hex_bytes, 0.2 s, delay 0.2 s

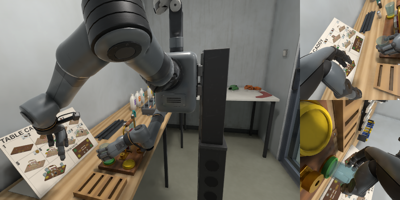R -258 460 680, -75 41 52, -53 9 -84, 45, tips 17 14 123, 26 76 124, 6 76 125, -15 75 121. L -352 316 499, 0 100 0, 47 0 -88, 72, tips 17 -2 123, 28 -90 125, 6 -91 124, -13 -40 66. Base. Camera 545, -2 27 96, 100 6 0

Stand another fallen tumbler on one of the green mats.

800800800800800800AE48008008008008008008008008008008008008008008008008008003E7800800800800800800800800800800800800800800800
